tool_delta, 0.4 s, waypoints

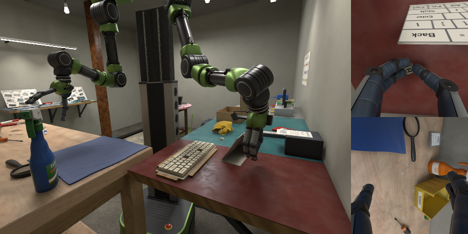R -560 101 728, -27 77 -58, -33 -64 -70, 126, tips 0 -75 146, 12 74 147, -12 74 147. L 243 241 515, -11 99 -7, 69 12 71, 6, tips 0 13 145, 12 -8 146, -12 -12 147. Base. Camera 296, -1 21 98, 100 4 0

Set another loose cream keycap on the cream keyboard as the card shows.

R500500500501500500500i500500500m500500500 L521446478493506573496t500498499i500500500m500503499 B500500499
